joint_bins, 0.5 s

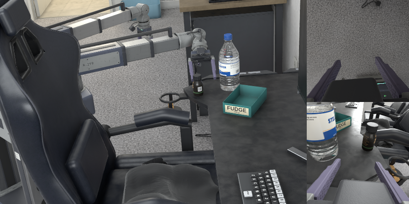R joints 23 106 102 -62 -108 99, 464 -565 789, -61 -66 -44, -73 68 0, 80. L joints 0 155 187 0 -90 0, 793 170 656, 0 0 -100, 0 -100 0, 80. Torso joints 405. Camera -965 -1912 1633, 58 69 -43, 73 -68 -10

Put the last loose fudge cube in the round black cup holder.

done
